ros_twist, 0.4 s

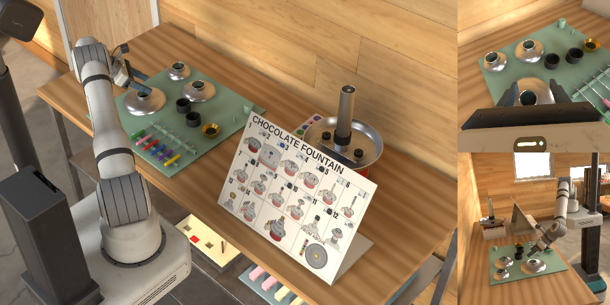R 537 537 96, 65 -37 -67, -49 -87 0, 66. Base. Camera -453 -906 1384, 50 53 -68, 71 -71 -3

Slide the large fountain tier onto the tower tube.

twist: {linear: {x: -0.013, y: 0.044, z: -0.033}, angular: {x: 0.00, y: 0.00, z: 0.00}}
gripper: {position: 0.066}
cmd_vel: {linear: {x: 0.000, y: 0.000}, angular: {z: 0.000}}
